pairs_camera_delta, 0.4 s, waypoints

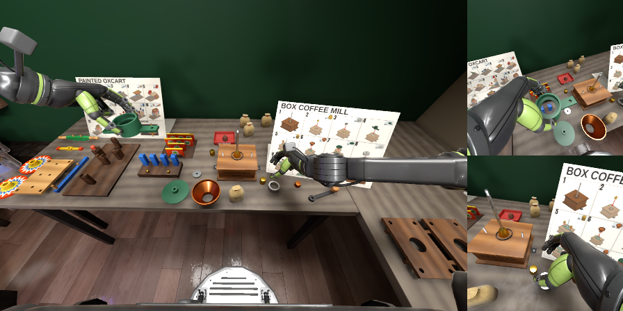R 149 48 577, -48 51 72, 25 -70 67, 55, tips 15 12 124, 24 82 125, 6 82 125, -10 40 66, -21 39 59. L -288 -91 412, 49 61 62, -2 73 -69, 52, tips 15 -12 125, 24 -79 125, 7 -79 125, -10 -43 56, -22 -42 51. Base. Head 0 47. Camera 559, 0 -69 -73

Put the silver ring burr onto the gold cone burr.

R: position x=+27 y=+41 z=+21 rotation rx=+0.4 ry=-8.6 rz=-8.5 grip=+1 thumb thumb_x=+0 thumb_y=-1 thumb_z=+0 index index_x=+0 index_y=+0 index_z=+0 middle middle_x=+0 middle_y=+0 middle_z=+0 ring ring_x=+0 ring_y=+0 ring_z=+0 little little_x=-1 little_y=+0 little_z=-1 | L: position x=+0 y=-1 z=-1 rotation rx=-0.1 ry=+0.0 rz=+0.0 grip=-15 thumb thumb_x=+3 thumb_y=-30 thumb_z=-6 index index_x=-2 index_y=+17 index_z=-3 middle middle_x=+0 middle_y=+14 middle_z=-4 ring ring_x=+0 ring_y=+1 ring_z=+0 little little_x=+0 little_y=+0 little_z=+0 | base forward=+0 left=+0 turn_left=+0.0
